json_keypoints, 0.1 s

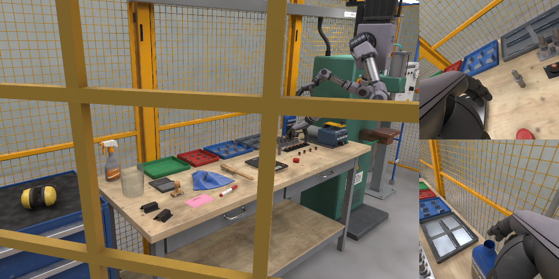R 467 -225 304, -9 47 -88, 97 25 4, 96, tips 15 -12 123, 26 105 124, 5 106 125, -16 106 122, -40 102 103. L 295 374 146, 0 0 -100, -99 -12 0, 80, tips 15 1 124, 25 -94 125, 5 -94 125, -11 -40 66, -27 -38 59. Base. Camera -309 2221 731, 54 -79 -30, -83 -56 1
{"right": {"points": [476.8, -280.8, 409.5, 410.4, -239.2, 301.7, 522.7, -210.3, 306.0], "thumb": [15.0, -12.0, 123.1], "index": [25.9, 105.4, 124.4], "middle": [5.0, 106.3, 125.3], "ring": [-16.1, 106.2, 121.7], "little": [-39.7, 102.0, 103.2]}, "left": {"points": [295.4, 373.8, 265.5, 245.8, 368.0, 145.5, 345.1, 379.7, 145.5], "thumb": [15.0, 0.8, 124.4], "index": [24.8, -94.2, 125.0], "middle": [5.0, -94.3, 125.3], "ring": [-11.3, -40.0, 66.3], "little": [-27.0, -37.5, 59.5]}, "base": [0.0, 0.0, 0.000]}

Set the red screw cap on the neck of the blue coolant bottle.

{"right": {"points": [483.7, -289.5, 398.1, 415.3, -243.3, 293.5, 527.6, -214.7, 297.0]}, "left": {"points": [295.2, 373.9, 262.5, 245.7, 368.0, 142.4, 345.1, 379.7, 142.6], "thumb": [15.1, 0.8, 124.4], "index": [24.7, -95.0, 125.3], "middle": [5.0, -94.2, 125.3], "ring": [-11.3, -40.5, 66.2], "little": [-27.1, -36.8, 59.5]}, "base": [-0.1, 0.0, 0.000]}
